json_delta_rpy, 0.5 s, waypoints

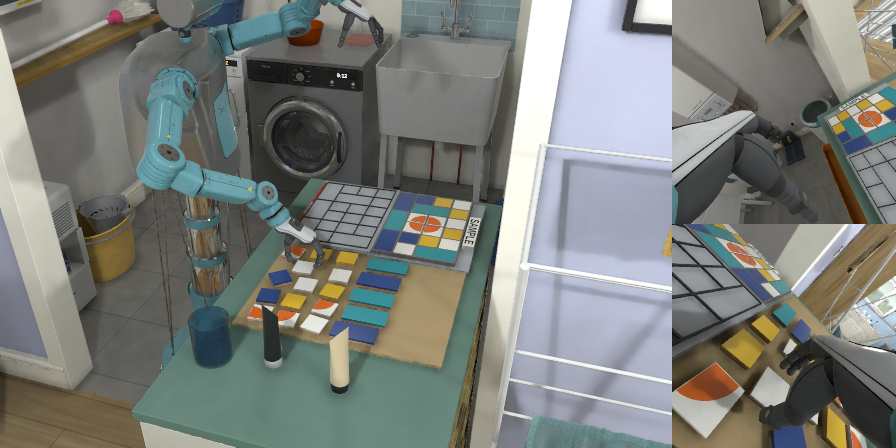R 391 -439 43, 0 0 -100, 97 -24 0, 63, tips 15 8 124, 21 85 126, 4 85 125. L 538 63 497, 0 0 -100, -100 0 0, 96, tips 15 12 123, 21 -106 124, 4 -106 125. Base. Camera 550 -1942 1084, -4 85 -52, 100 4 -1

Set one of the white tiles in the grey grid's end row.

{"right": {"position": {"x": 0.1, "y": 1.0, "z": -19.7}, "grip": 0.66, "thumb": {"thumb_x": 0.6, "thumb_y": -0.4, "thumb_z": 0.2}, "index": {"index_x": 0.0, "index_y": -0.2, "index_z": 0.0}, "middle": {"middle_x": 0.0, "middle_y": -0.2, "middle_z": 0.0}}, "left": {"position": {"x": 0.0, "y": -0.1, "z": 0.0}}, "base": {"forward": 0.0, "left": -0.1, "turn_left": 0.0}}
